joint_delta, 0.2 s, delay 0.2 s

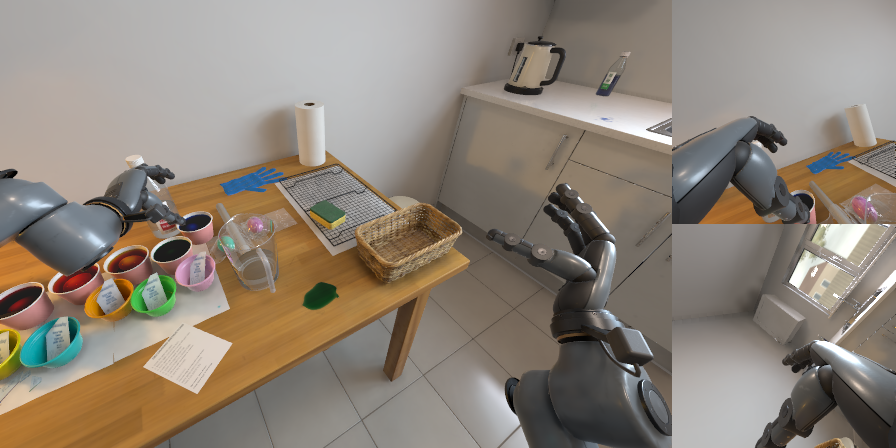R joints -15 19 -16 137 -50 -19 142, 499 -167 308, 72 67 17, 62 -74 28, 96, tips 17 -13 122, 29 106 124, 6 107 125, -18 107 121. L joints -46 74 51 128 -148 43 -97, 504 461 229, 68 2 -73, -59 -58 -56, 84, tips 17 4 124, 28 -97 125, 6 -97 125, -13 -40 67. Torso joints 542. Camera 133 21 548, 75 19 -64, 25 -97 0

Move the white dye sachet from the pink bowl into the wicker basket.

R499499500499499502501500 L523486398465473418328499t500500500i500500500m500499500r500500499
